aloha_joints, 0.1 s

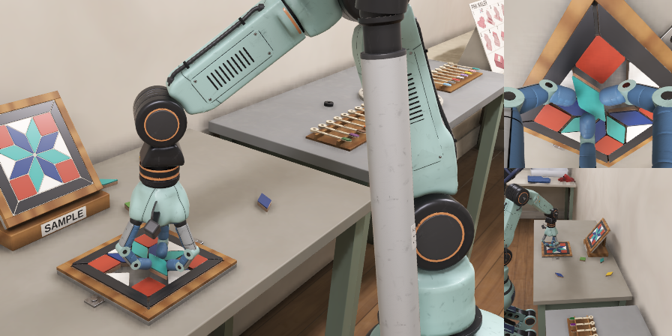R joints -43 4 116 -11 51 42, 290 261 33, 1 0 -100, 99 12 1, 28, tips 0 -23 132, 20 10 132, -18 10 133. Torso joints 123. Base. Camera -327 894 597, 53 -75 -40, -80 -59 5
[-0.746, 0.073, 2.027, -0.187, 0.887, 0.727, 0.19, 0.000, -0.023, 0.132, 0.020, 0.010, 0.132, -0.018, 0.010, 0.133, 0.123, 0.000, 0.000, 0.000]

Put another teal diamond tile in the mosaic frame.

[-0.743, 0.073, 2.029, -0.178, 0.879, 0.728, 0.08, 0.000, -0.022, 0.132, 0.017, 0.009, 0.130, -0.016, 0.010, 0.132, 0.123, 0.000, 0.000, 0.000]
